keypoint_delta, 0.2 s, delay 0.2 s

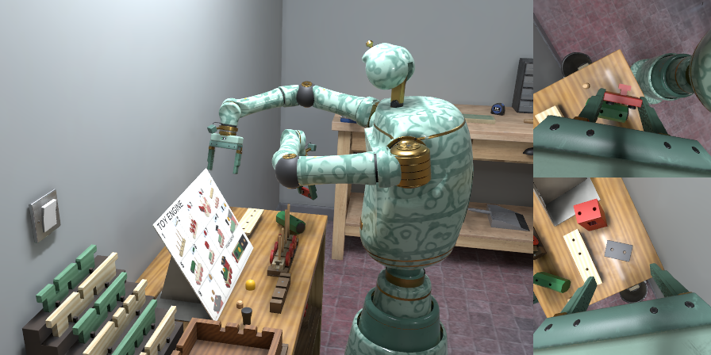R -153 668 1876, -14 94 -31, -90 1 43, 94. L 144 715 1766, 27 94 22, 61 1 -79, 57. Base. Camera 843, 0 35 94, 100 -1 0

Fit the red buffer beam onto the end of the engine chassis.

R500500500 L478451413494499522491501492 B500500500
